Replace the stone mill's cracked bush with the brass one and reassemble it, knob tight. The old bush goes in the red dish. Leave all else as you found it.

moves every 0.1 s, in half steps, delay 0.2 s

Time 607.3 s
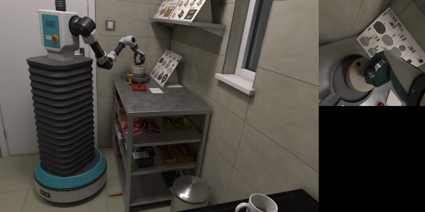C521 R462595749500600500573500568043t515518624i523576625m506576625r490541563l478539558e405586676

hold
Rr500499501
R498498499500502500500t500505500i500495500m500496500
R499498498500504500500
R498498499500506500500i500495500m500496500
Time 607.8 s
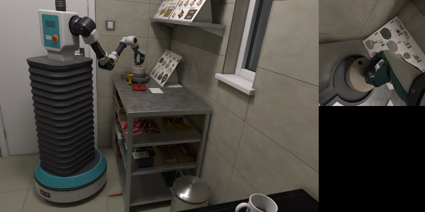C521 R462595749500600500564500576043t515518624i523576625m506576625r490541565l478539560e407586674

R498496499500508500500t500499500i500495500m500496500
R498496499500522500500m500496500
R498496499500548500500t500505499i500498499m500499500
R496496499500570500500t501518496i499493498m500494498r500501498l501500498
R496496499498580501500t502523494i499490497m500492497r500500497
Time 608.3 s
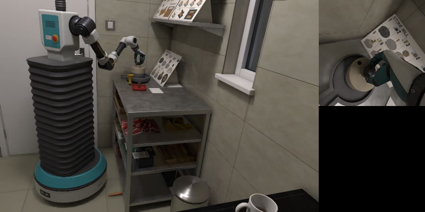C521 R462595749500600500570500571034t515520624i524569626m506570625r490540566l478539560e405586675

R498496501498582499500t503524493i499488497m499490496r500500497l501500497
R498496501499582498500t504527492i498486496m499488495r500500497
R498494499499568498500t504530490i498485495m499487495r500500497l501500498
R498494499500538500500t505532489i497484495m500486495r500500497l501500498
Rt505530489m500487495r500500497l500500498
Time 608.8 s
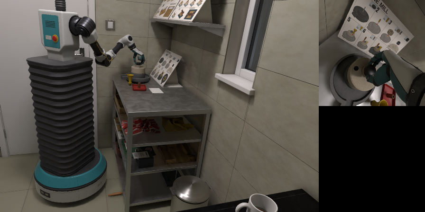C521 R462595749500600500599500513029t514524624i524568625m506569624r490540562l479539557e399580684

Rt504522494i498489497m500491497l500500498
Rt504519495i499490498m500492498r500501497l500500498
Rt503518496i499490498m500493498l500501498
Rt502516496i499491498m501494498
Rt502514497i499492498r499501499l500501499
